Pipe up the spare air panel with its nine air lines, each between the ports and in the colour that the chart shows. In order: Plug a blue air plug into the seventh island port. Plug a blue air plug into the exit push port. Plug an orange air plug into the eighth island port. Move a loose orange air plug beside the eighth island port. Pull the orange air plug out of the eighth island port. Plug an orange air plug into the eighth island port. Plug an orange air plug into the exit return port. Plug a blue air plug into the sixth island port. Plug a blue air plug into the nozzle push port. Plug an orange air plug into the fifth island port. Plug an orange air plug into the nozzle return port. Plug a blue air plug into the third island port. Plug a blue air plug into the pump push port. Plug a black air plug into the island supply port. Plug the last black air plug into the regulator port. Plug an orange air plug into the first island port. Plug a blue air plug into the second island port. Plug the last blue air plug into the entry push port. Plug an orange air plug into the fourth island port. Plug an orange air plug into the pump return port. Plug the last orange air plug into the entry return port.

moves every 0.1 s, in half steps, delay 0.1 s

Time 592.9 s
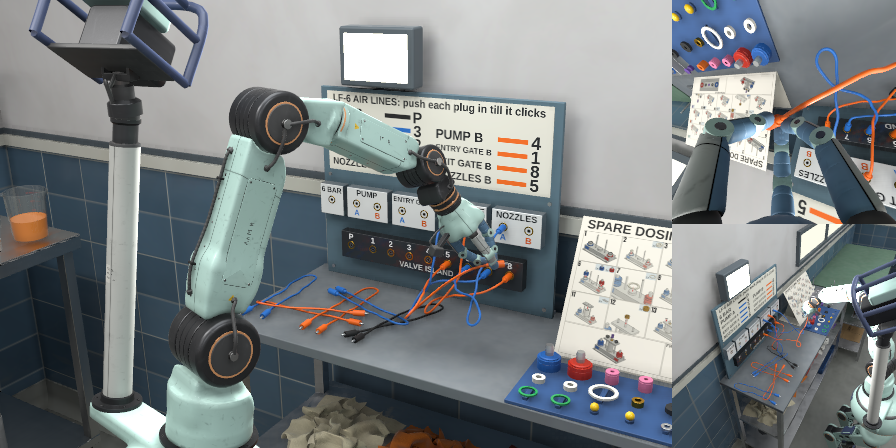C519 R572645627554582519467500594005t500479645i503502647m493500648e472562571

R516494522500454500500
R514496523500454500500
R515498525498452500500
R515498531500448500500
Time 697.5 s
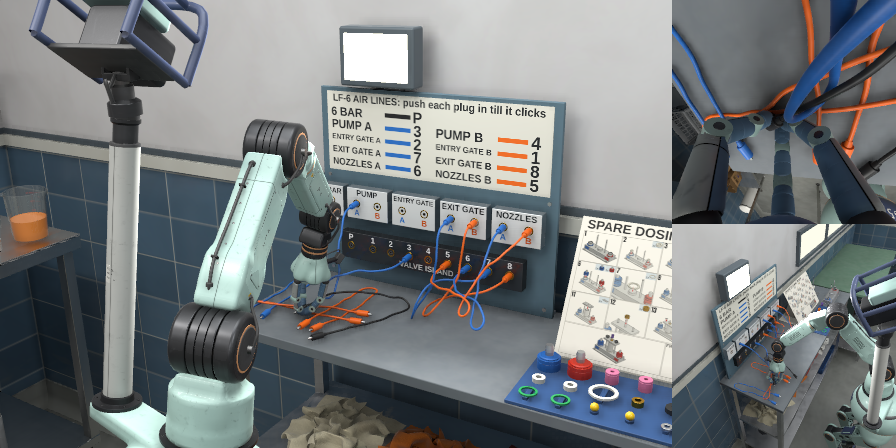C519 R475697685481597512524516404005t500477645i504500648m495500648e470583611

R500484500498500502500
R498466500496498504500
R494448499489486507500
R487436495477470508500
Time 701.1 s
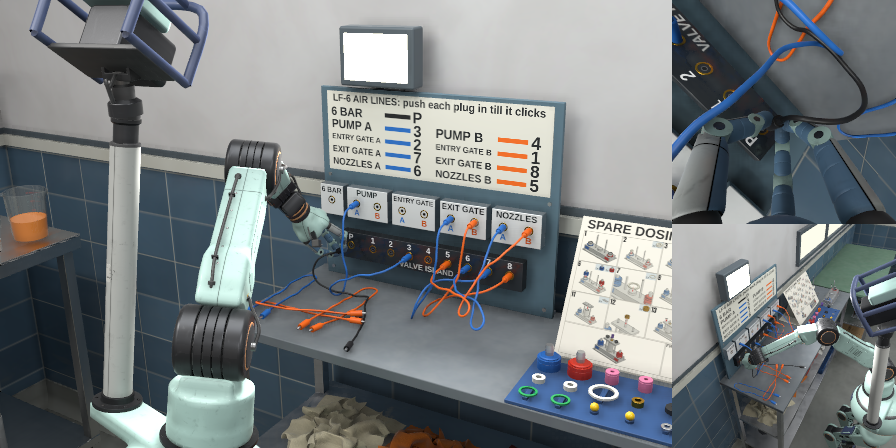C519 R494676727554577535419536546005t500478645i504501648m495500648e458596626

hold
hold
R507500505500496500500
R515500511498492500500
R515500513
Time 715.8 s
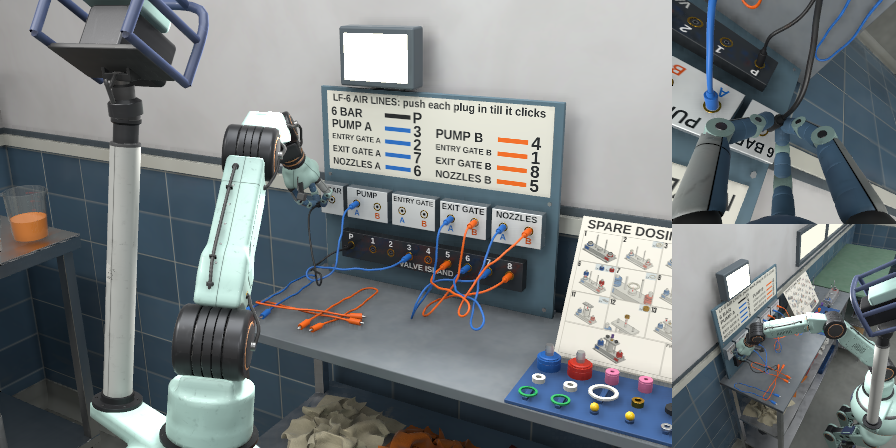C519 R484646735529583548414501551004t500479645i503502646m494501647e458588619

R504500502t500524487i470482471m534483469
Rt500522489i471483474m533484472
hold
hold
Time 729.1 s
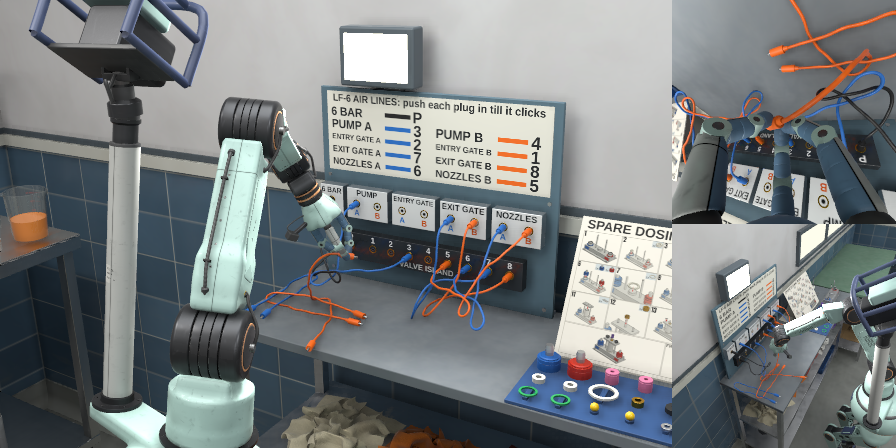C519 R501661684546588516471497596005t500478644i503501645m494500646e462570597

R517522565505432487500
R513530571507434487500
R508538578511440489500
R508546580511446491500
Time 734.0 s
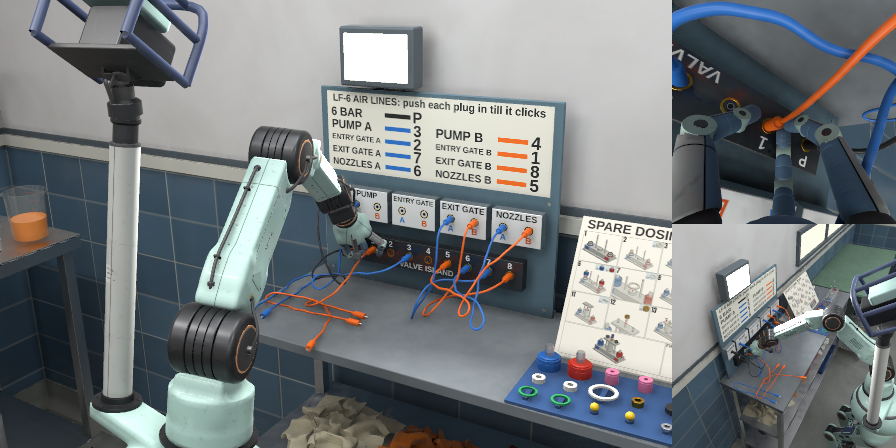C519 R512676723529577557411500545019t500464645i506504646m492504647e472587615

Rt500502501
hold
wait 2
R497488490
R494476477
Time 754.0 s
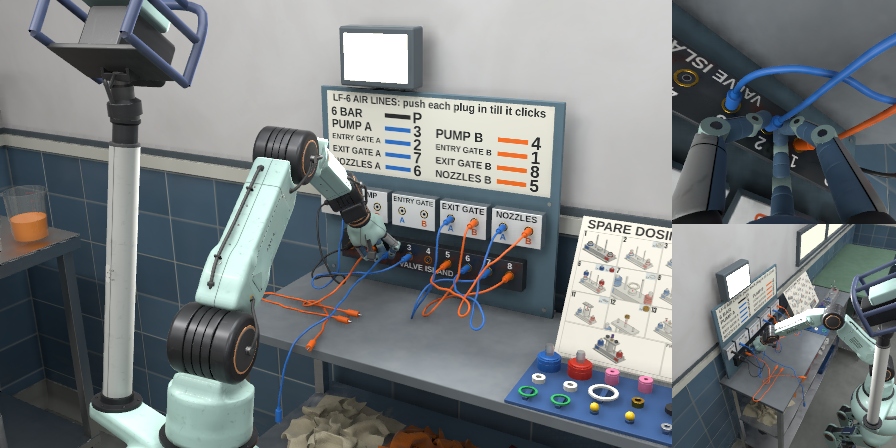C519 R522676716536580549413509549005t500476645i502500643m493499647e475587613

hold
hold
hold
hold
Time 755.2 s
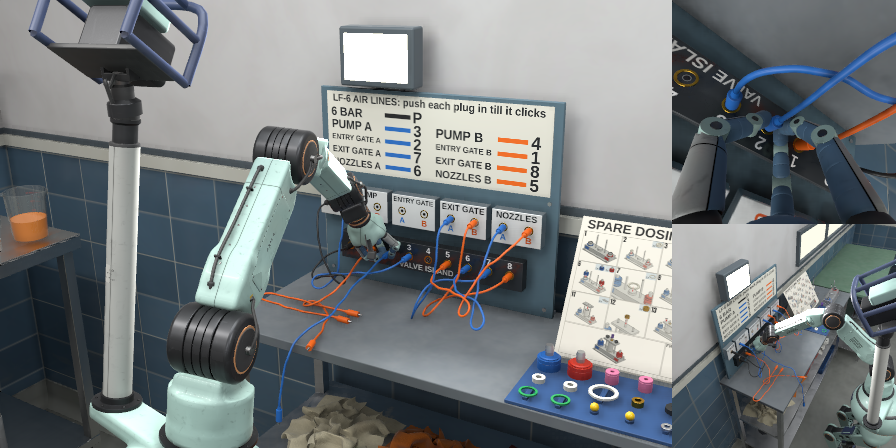C519 R523676716536580549413509549005t500476644i502500643m493499647e475587613

hold
hold
hold
hold
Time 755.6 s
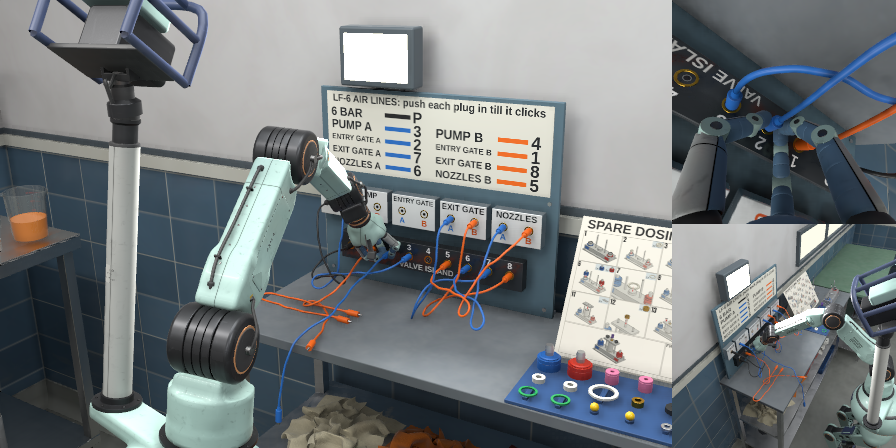C519 R523676716536580549413509549005t500476644i502500643m493499647e475587613

hold
hold
hold
hold
hold
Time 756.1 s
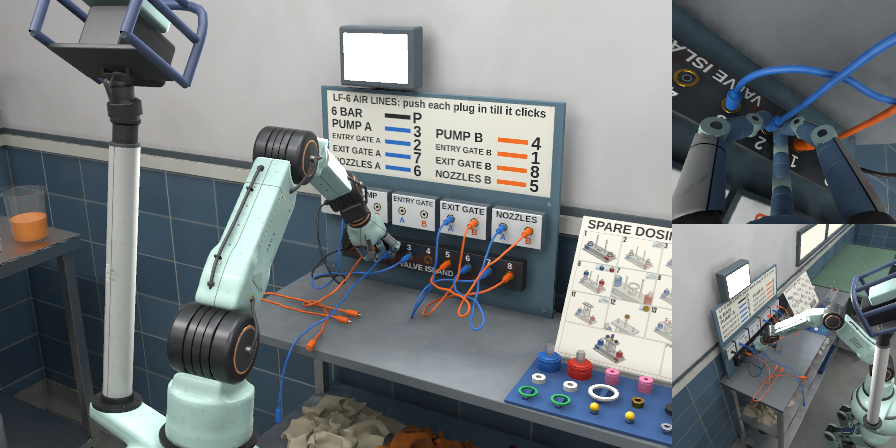C519 R523676716536580549413509549005t500476644i501500643m493499647e475587613

hold
hold
hold
hold
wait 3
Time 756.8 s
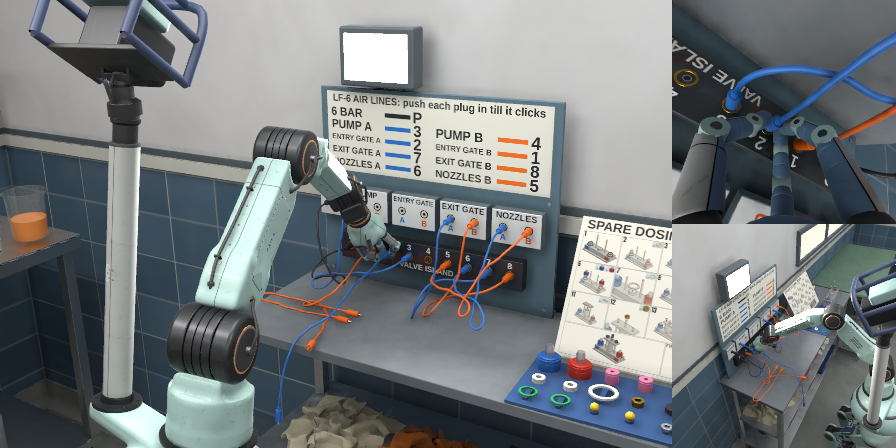C519 R523676716536580549413509549005t500476644i501500643m493499647e475587613

hold
hold
hold
hold
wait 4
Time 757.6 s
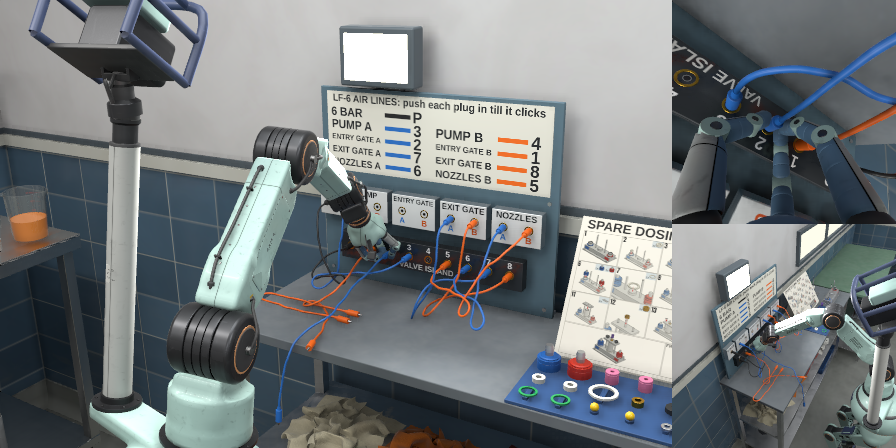C519 R523676716536580549413509549005t500476644i501500643m493499647e475587613

R500502504
R503502506
R503502508
R505502510
R505502512502498500500
R505502512
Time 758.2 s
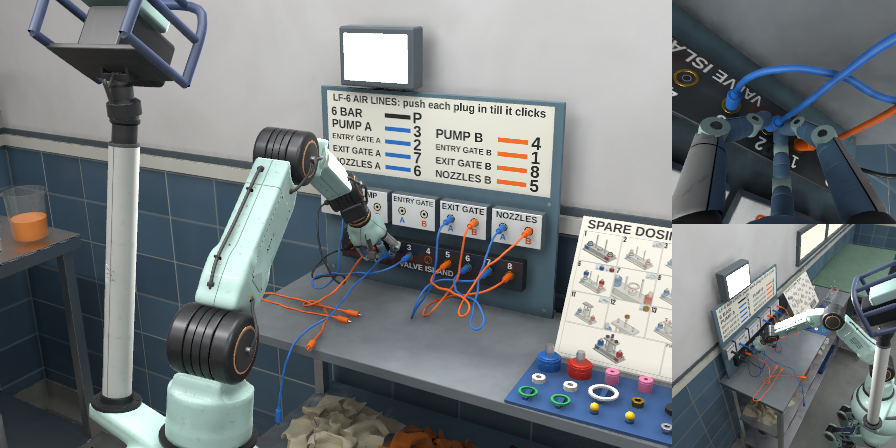C519 R523676716536580549413509549005t500476644i501500643m493499647e475588614

R505502512
hold
hold
R505504510
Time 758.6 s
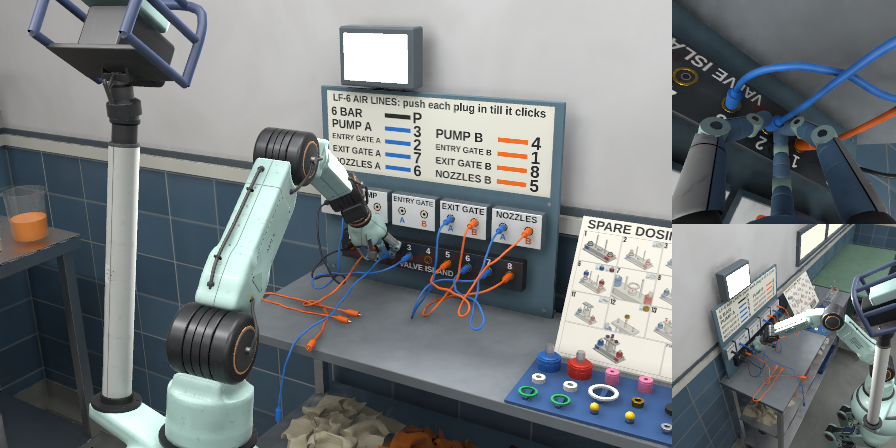C519 R523676717536579549413509549005t500476644i501500643m493499647e475588614

R505502510
hold
hold
R503502506
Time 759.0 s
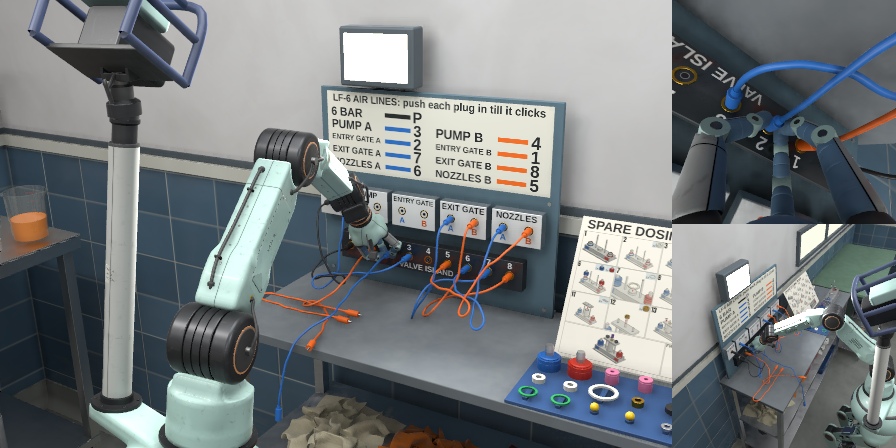C519 R523676717536579549413509549005t500476644i501500643m493499647e475588614

R500500502
R498500500
R498500498
hold
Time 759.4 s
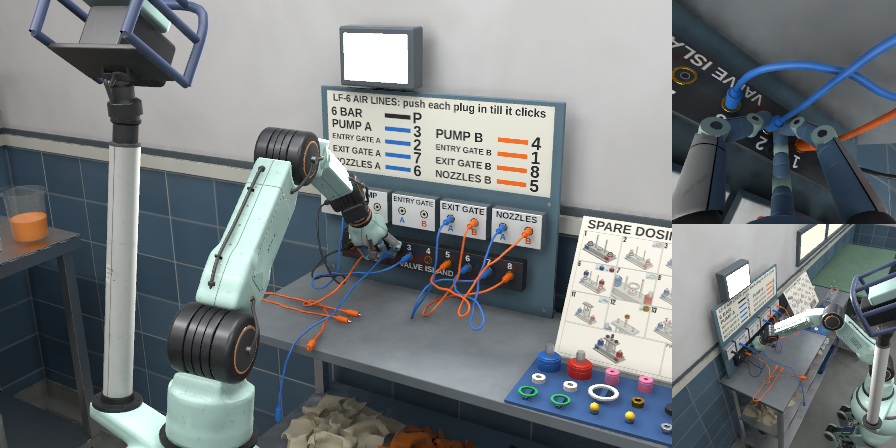C519 R523676717536579550413509549005t500476644i501500643m493499647e475588614

R498500498t500525488i472484472m537483465
Rt500520491i476486479m533486472
Rt500522489i474485476m534485469
Rt500505497i488494491m521493485
Rt500492500i504503502m501505499
Rt500489500
Rt500490500
Rt500497500
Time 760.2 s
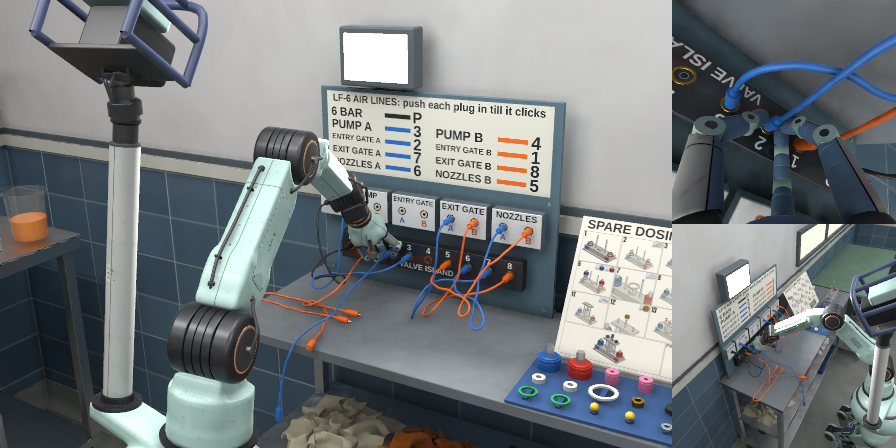C519 R523676717535579550413509548015t500468644i505503645m492503647e475587614

Rt500502501
Rt500503502
hold
hold
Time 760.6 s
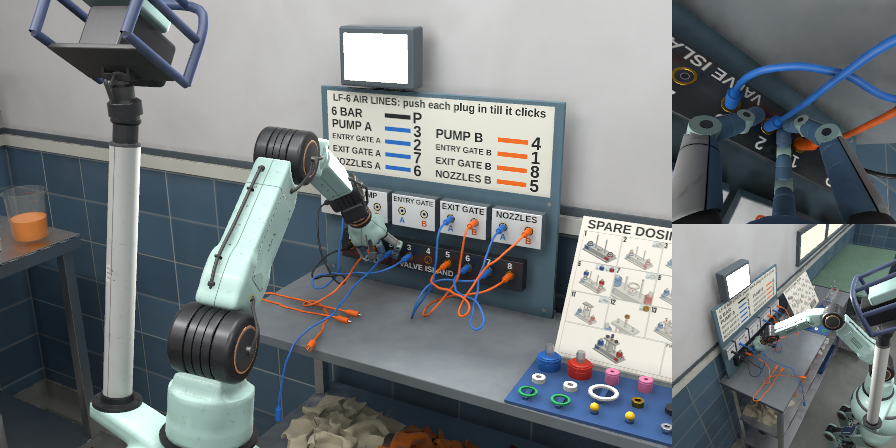C519 R523676717535579550413509548016t500467645i506503646m492504647e475587614

hold
hold
R493488491
R484472478
R469458455496498498500
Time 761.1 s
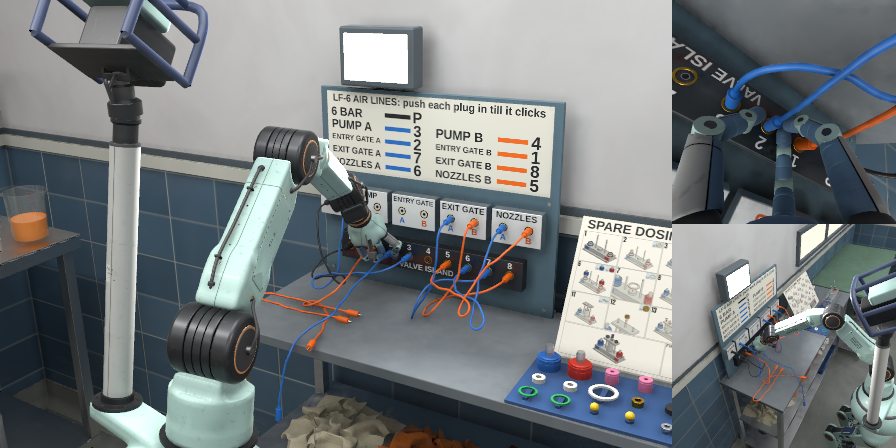C519 R522675716535579550413509548016t500468646i506503646m492504647e475587613

R453452432491492495500
R442462422483482492500
R435474416473474487500
R434486420462466484500
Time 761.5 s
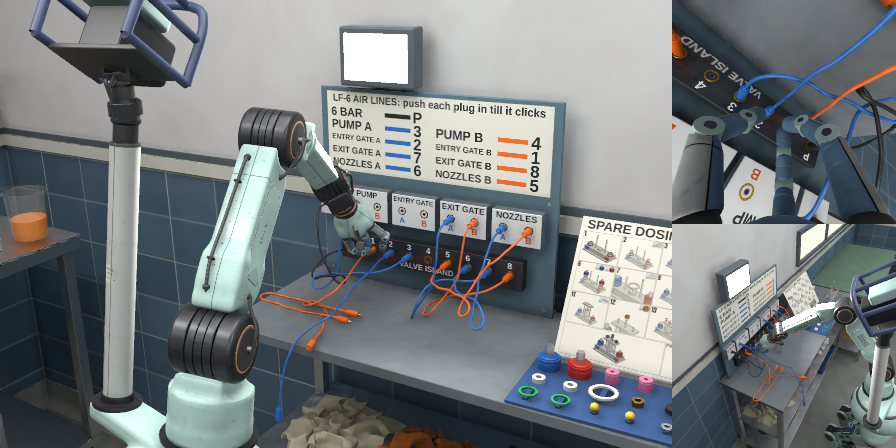C519 R513667703535581547410515542016t500468646i506503646m492505647e469575601

R432492425458460480500
R430494427454456479500
R428494429454456479500
R426498429452456479500
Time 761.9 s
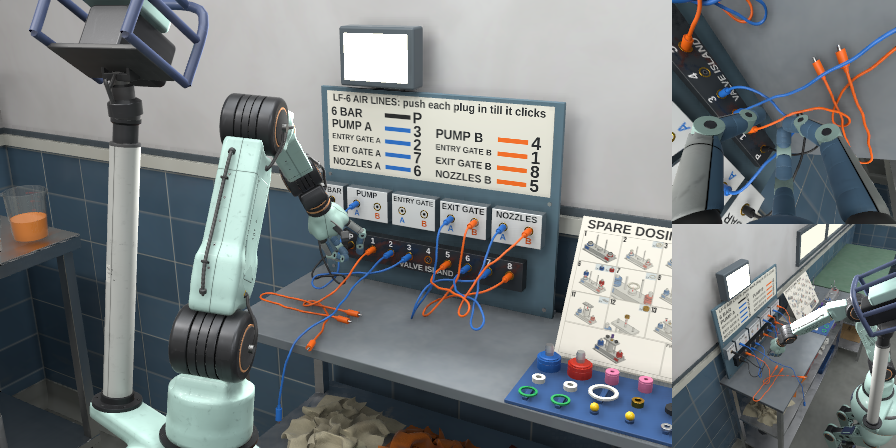C519 R496664684537588530407538503016t500468646i506503646m492505647e461566590

R425504433452456479500
R419510440452454479500
R416516448454456479500
R413522451451454477500
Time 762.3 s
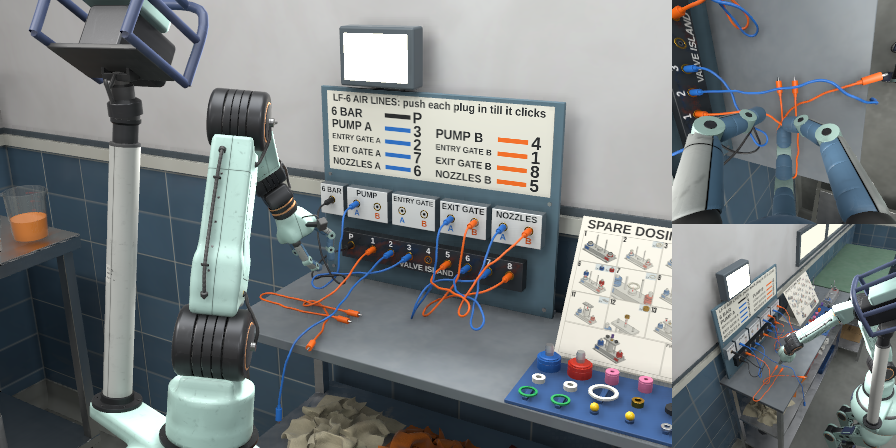C519 R480665670544589513421545459016t500468646i506503646m492505647e455565589

R413526455451454477500
R415530456452454479500
R417538452452456479500
R426548447454456479500
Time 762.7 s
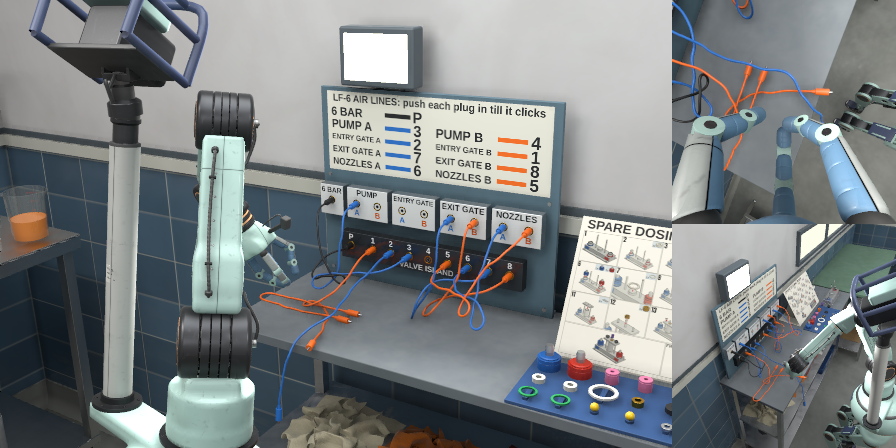C519 R464670661555584501445537425016t500468646i506503646m492505647e449567594

R436558446456458480500
R452572443462462482500
R466588443466466485500
R474600446471472487500
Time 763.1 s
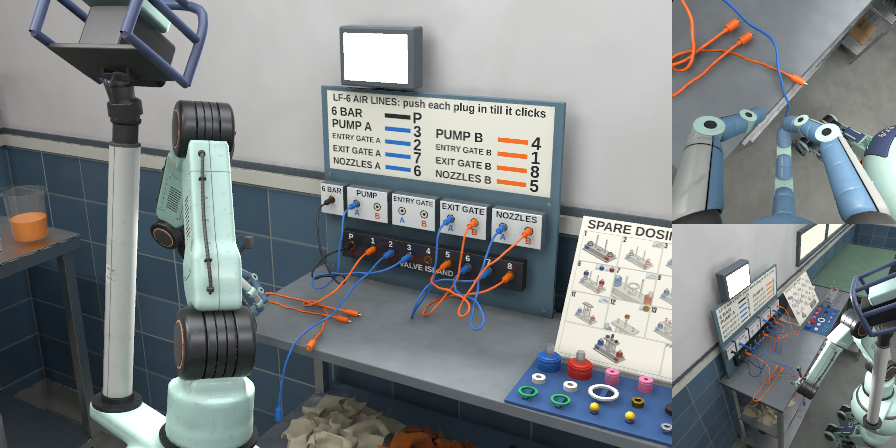C519 R450684648569572495480513403016t500468646i506503646m492505647e435575605

R479606452475478489500
R486610461479482492500
R495614470483484496500
R505614485490488497500
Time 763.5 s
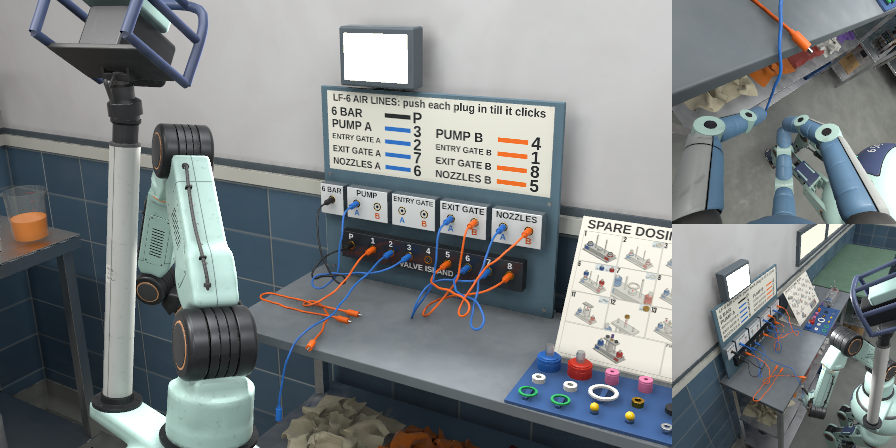C519 R446705639576565495495497400016t500468646i506503646m492505647e425586616

R510614497494494499500
R516610500496496500500
R520598502498498500500
R520566502
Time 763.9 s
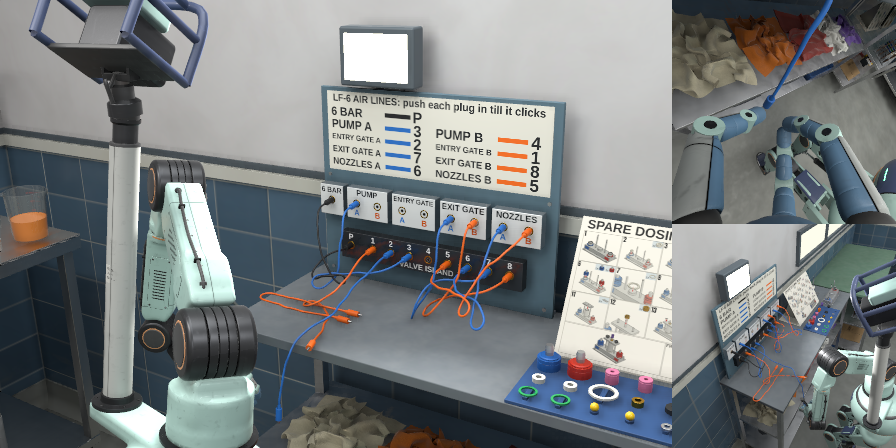C519 R448729637578563495501491400016t500468646i506503646m492505647e419607629

R518534500
R510512501
R504504500
hold
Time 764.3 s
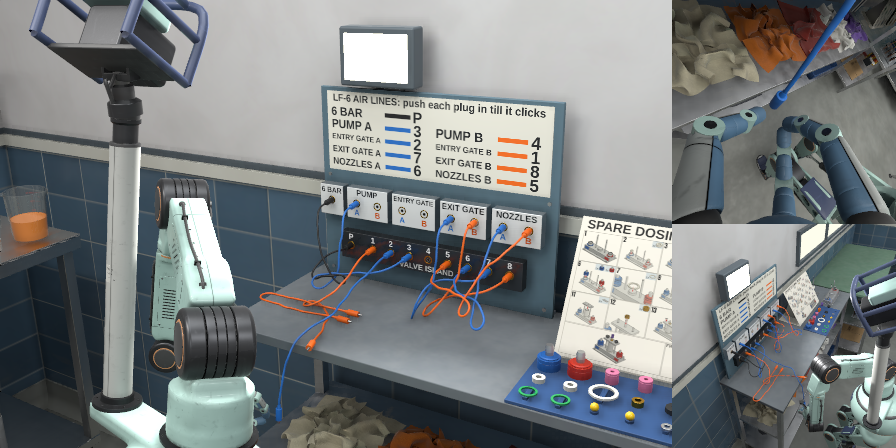C519 R452739638577563495501491400016t500468646i506503646m492505647e420615633

hold
R512498501500500502500
R524500504502500504500
R529502505505500506500
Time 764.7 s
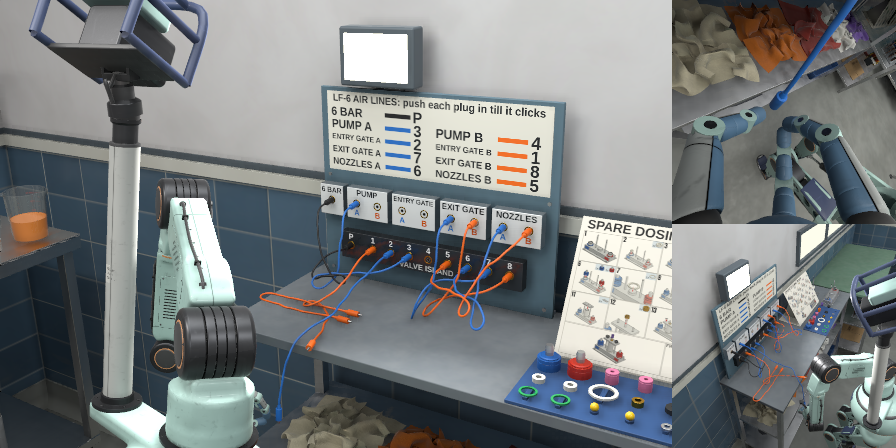C519 R454739638577564496502491400016t500468646i506503646m492505647e422615634

R526502503505500506500
R522500502
R518500502
R512502503
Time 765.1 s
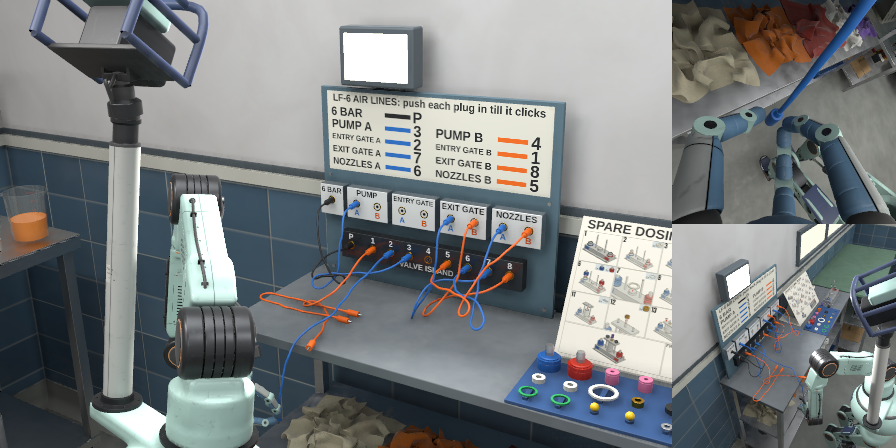C519 R459739639575566497502494400016t500468646i506503646m492505647e426613634

R508502501
hold
hold
hold
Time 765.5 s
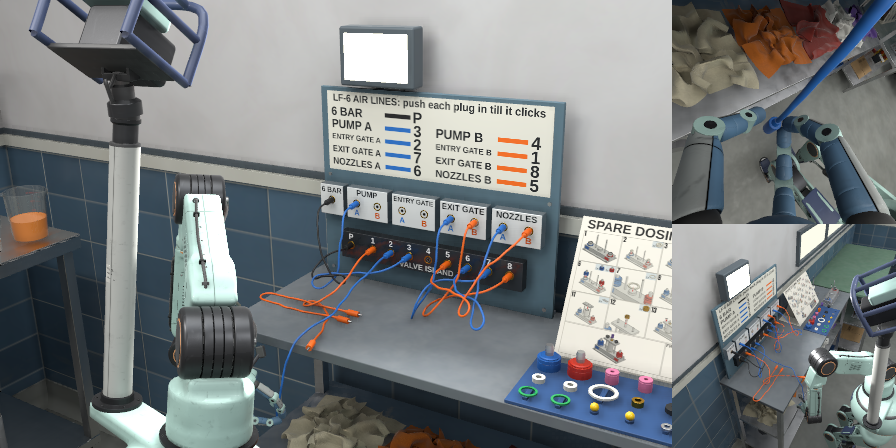C519 R461740639575566497502494400016t500468646i506503646m492505647e428614635

R500498502t500505500i498499501m505497500
R498498502
Rt500505500
R498500502t500505500
Rt500505500i497500499m503499498
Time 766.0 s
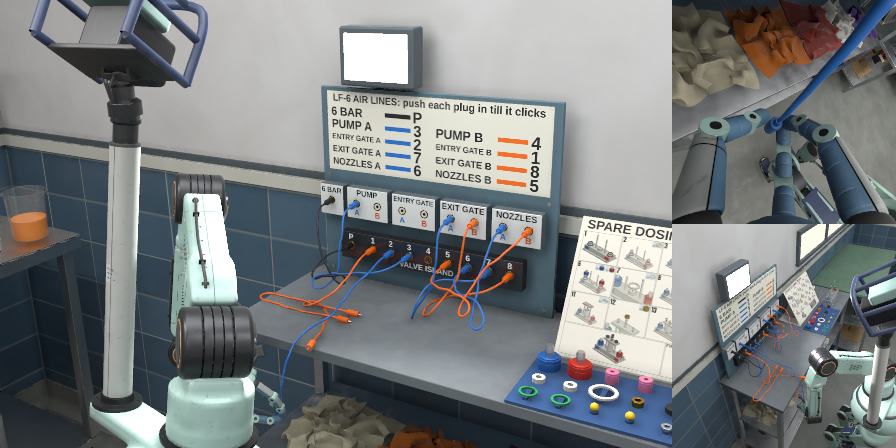C519 R460739639575566497502494400011t500473646i506502647m493503649e428613635

R500500502t500505500
R500500502t500505498i490496494m512494493
R500500502t500518491i475487480m528484478
Rt500529482i464480463m539478460
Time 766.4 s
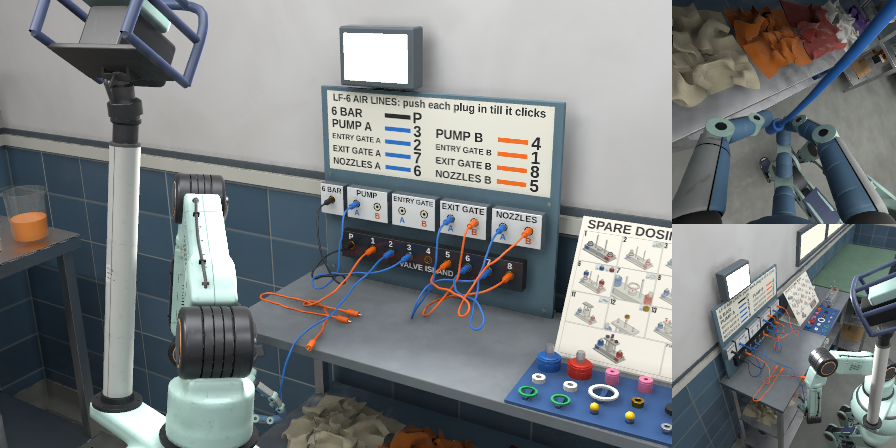C519 R460739640575566497502494400007t500477646i506502647m494503648e428613635

Rt500532480i461480458m541477454
Rt500523485i461485461m539483458
Ri461485461
Rt500494505i499506502m501505501
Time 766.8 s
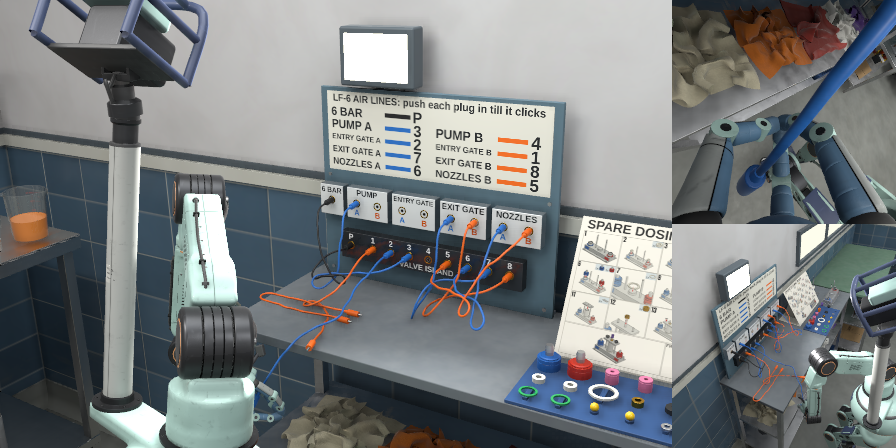C519 R460739640575566497502494400000t500488641i505496644m496497646e428613635

Rt500493504i495504499m506502498
Rt500507497i478495486m522492484
Rt500500502i497504500m502502499
hold
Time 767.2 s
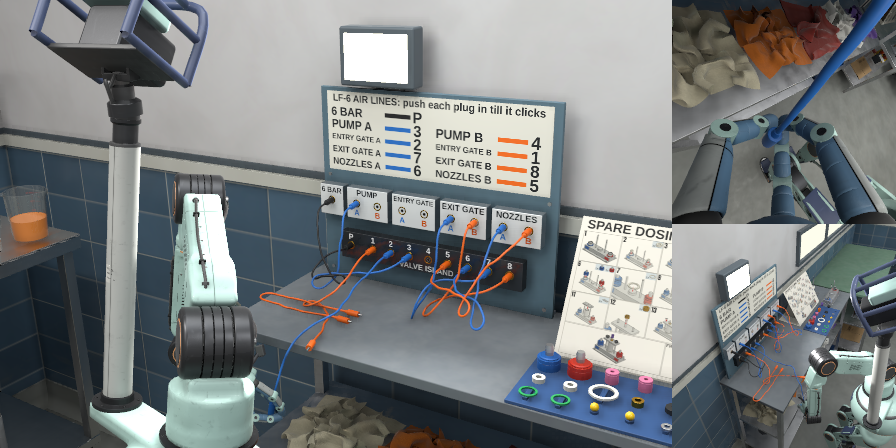C519 R460739640575566497502494400001t500486644i505497645m495499647e428613635

Rt500499503i498505501
Rt500503501
Rt500504500
Rt500505500
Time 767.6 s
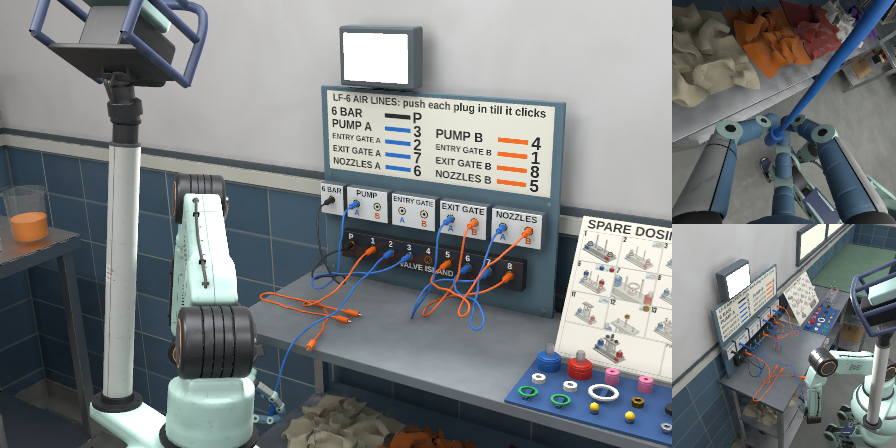C519 R460739640575566497502494400002t500486647i506501647m493503648e428613635

Rt500505500
Rt500505500
Rt500506500
Rt500506499
